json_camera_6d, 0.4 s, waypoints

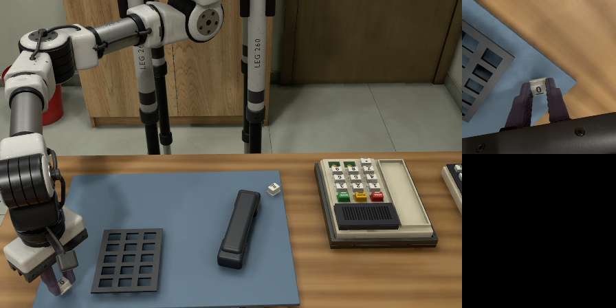R -277 208 818, 0 77 64, -60 51 -62, 19. Base. Camera 725, 0 -77 -64
{"arm": {"position": [-0.277, 0.208, 0.818], "rotation": [0.800, 0.382, -0.462, -0.600, 0.511, -0.616], "gripper": 0.019}, "base": [0.000, 0.000, 0.000]}

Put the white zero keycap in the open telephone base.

{"arm": {"position": [-0.153, 0.132, 0.845], "rotation": [0.676, 0.467, -0.571, -0.737, 0.436, -0.517], "gripper": 0.015}, "base": [0.000, 0.000, 0.000]}
